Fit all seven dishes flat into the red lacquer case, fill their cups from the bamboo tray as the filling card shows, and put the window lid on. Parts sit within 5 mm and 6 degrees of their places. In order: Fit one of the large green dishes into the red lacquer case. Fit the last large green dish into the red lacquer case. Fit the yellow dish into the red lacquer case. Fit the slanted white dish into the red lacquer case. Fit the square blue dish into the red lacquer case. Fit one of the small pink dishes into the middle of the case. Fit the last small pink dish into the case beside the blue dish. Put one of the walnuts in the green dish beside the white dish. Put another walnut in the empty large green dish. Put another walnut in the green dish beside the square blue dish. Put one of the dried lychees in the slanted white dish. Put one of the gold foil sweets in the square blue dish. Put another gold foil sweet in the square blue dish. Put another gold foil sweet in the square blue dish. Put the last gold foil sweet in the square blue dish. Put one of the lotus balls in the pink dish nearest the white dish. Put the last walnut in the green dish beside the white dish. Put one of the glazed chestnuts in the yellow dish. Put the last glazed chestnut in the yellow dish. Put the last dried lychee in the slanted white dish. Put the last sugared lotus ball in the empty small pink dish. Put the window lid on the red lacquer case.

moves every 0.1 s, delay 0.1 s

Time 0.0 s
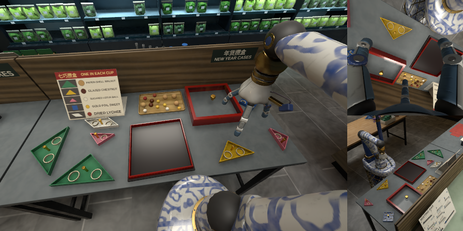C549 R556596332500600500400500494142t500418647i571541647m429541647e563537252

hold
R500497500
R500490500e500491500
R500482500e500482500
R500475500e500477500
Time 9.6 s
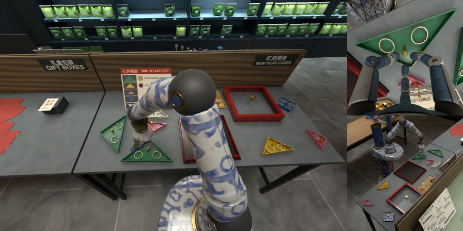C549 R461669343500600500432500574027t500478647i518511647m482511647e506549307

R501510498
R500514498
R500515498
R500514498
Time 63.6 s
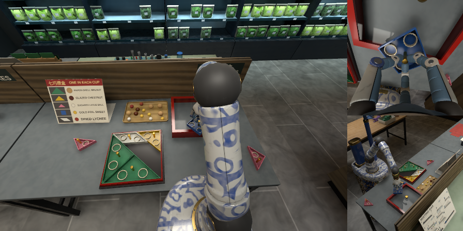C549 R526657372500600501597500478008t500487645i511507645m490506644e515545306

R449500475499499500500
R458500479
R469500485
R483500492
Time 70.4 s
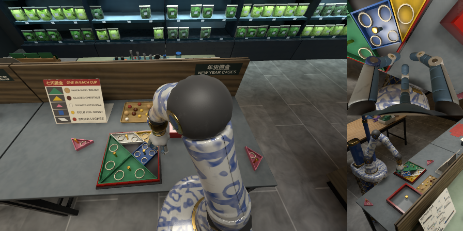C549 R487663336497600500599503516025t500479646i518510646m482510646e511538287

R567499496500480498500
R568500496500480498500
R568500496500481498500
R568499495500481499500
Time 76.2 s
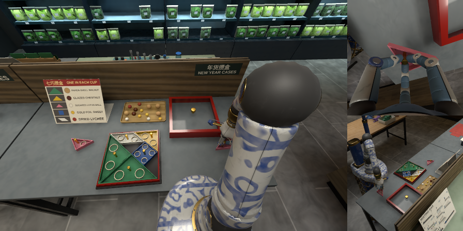C549 R553657343501600499583500555009t500486644i510506644m489506644e532536291

R441500518501525501500
R447500517501523501500e476504506
R461500513500518501500e481504506
R474500508500512500500
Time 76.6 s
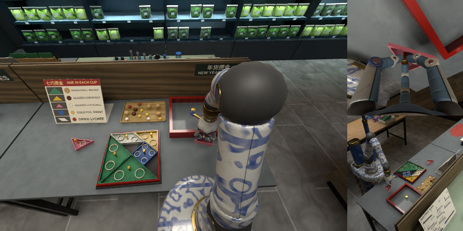C549 R532657350501600499597500526009t500486644i510506644m489506644e523537293

R487500504
hold
R500500500501500501500
hold
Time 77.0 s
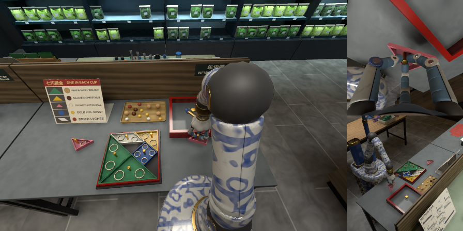C549 R528657351500600500598500521009t500486644i510506644m489506644e521538293

hold
Ri486490490m515492491
hold
B499505500
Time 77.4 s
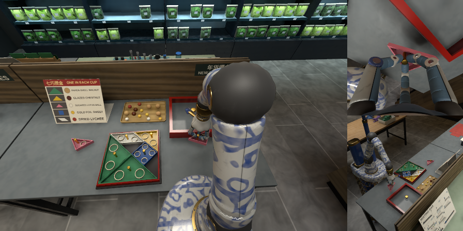C549 R528657351500600500598500521009t500486644i510506644m490506644e522538293

B496513500
B493521500
B491528500
B489534500
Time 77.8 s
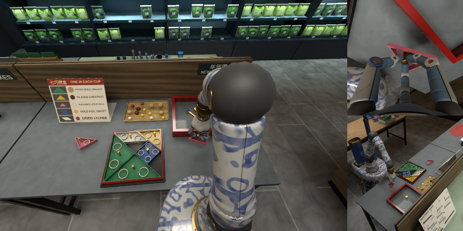C549 R528657351500600500598500521009t500486644i510506644m490506644e521538293

B488538500
B487541500
B487540500
B488536500
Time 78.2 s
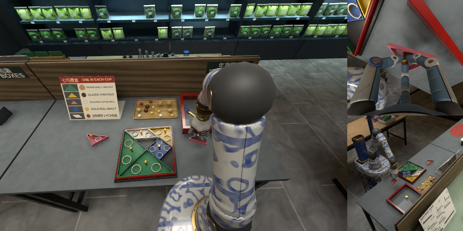C549 R528657351500600500598500521009t500486644i510506644m490506644e522538293

B490531500
B493525500
B495516500
B498508500
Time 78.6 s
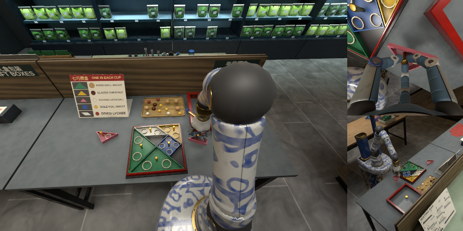C549 R528657351500600500598500521009t500486644i510506644m490506644e522537293

B499507500
B500515500
B500527500
B500536500
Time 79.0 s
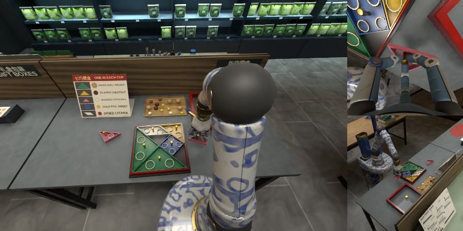C549 R528657351500600500598500521009t500486644i510506644m490506644e521538293

B500542500
B500544500
B500543501
B500539501
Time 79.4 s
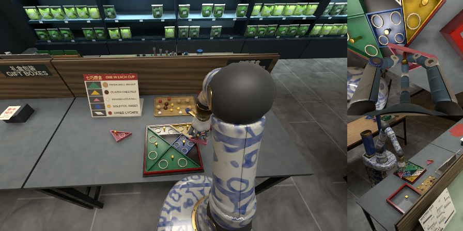C549 R528657351500600500598500521009t500486644i510506644m490506644e522538293

B500533500
B500524500
B500512500
Rm514491491
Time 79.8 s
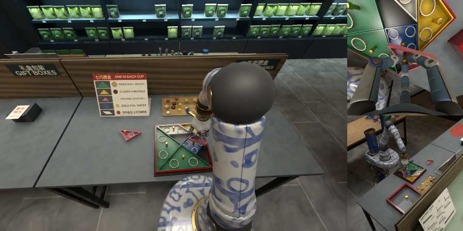C549 R528657351500600500598500521009t500486644i510506644m490506644e522538293

hold
hold
hold
hold
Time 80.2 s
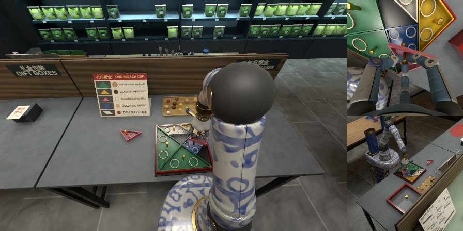C549 R528657351500600500598500521009t500486644i510506644m489506644e522538293

hold
R494500503500502500500
R486500506500505500500
R476500511500509500500
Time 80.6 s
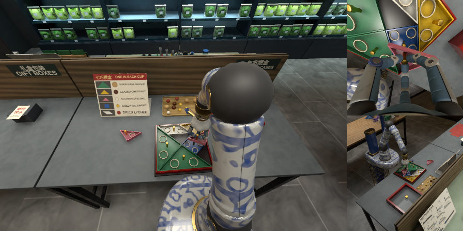C549 R526657352500600500598500518009t500486644i510506644m489506644e520538294

R466500516500513501500
R458501521500516501500
R454503522500517501500
R460511519501515501500
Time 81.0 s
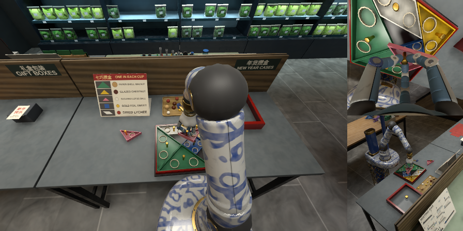C549 R510658360499600499600501497009t500486644i510506644m489506644e512542299

R470519514501511501500
R484521508501506501500
R494517503
R500510500
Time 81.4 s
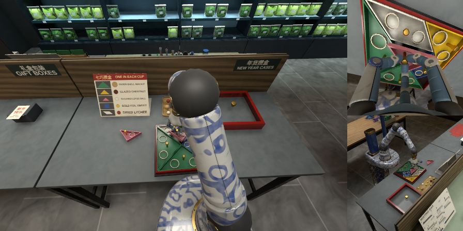C549 R501666364499600500599501486009t500486644i510506644m489506644e506547305

hold
hold
R500499500
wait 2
R500500500
R500502500i487490491m514492492
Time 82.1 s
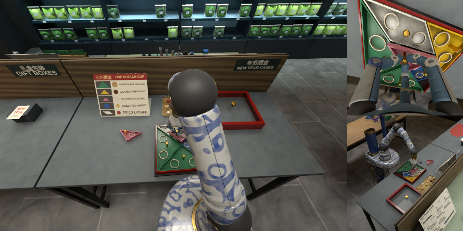C549 R501667364498600500599502486009t500486644i510506644m489506644e506548305

R500504500
R501505500
R501505500
R500505500
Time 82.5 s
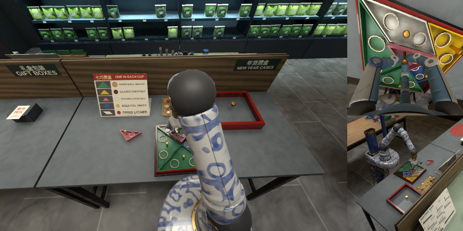C549 R501669364498600500599502486009t500486644i510505644m489506644e505549306

R500505500500501500500
R500505500
R500505500
R500505500
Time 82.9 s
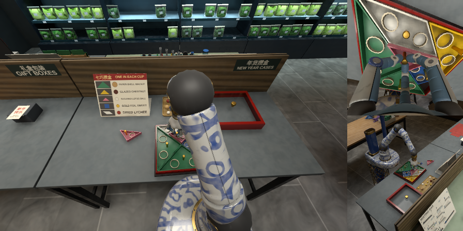C549 R501671364499600500599501486009t500486644i510505644m490506644e505550307

R500505500t500513493
R500505499
R500505499
R500505500
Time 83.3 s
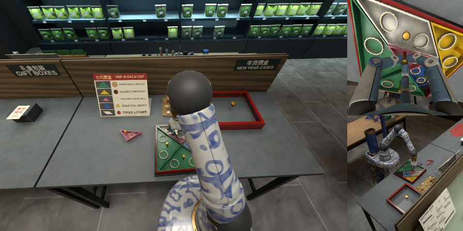C549 R501673364499600500599501485009t500486644i510505644m490506644e504551309

hold
R500501500
hold
hold
hold
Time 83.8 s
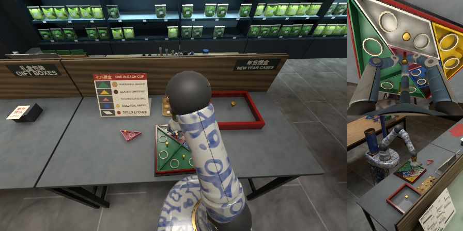C549 R501674364499600500599501485009t500486644i510505644m490506644e504551309

hold
Rt500507497i493495496m507496496
R500499500t500499500i499500500m501500500
Ri501500500m499500500
R500497500t500499500i501501500m499501500
R500491500t500499499i502501499m498501499
R498484500500499500500t500498500
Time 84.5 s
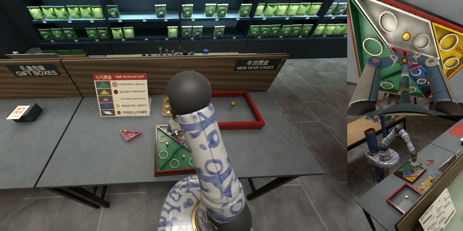C549 R501673364499600500599501485013t500484645i512507645m488507645e505550308

R490477501500495500500t500498500m498501500
R478473503500489500500t500498501i504502501m497502501
R461480505500482499500t500497501i505503502m496502502
R448491506499476499500t500497502m496502502
